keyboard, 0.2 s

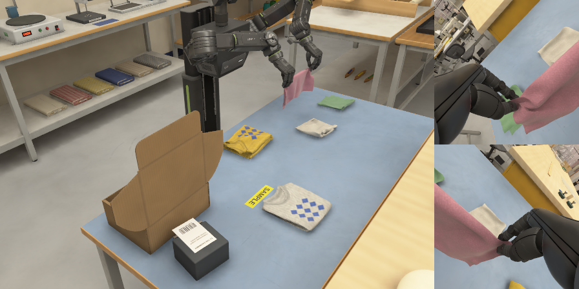R 275 695 1528, -1 100 -1, 80 0 -60, 0, tips 14 36 104, 23 42 105, 2 39 106, -10 38 103, -23 40 92. L 420 694 1696, 0 100 0, -72 0 69, 0, tips 13 -34 104, 23 -40 105, 2 -39 106, -10 -38 102, -23 -40 92. Base. Camera 882, -2 55 84, 100 4 0

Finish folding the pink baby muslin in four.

R> a1 s2 L> a1 s2 B 10 -34 -0.1
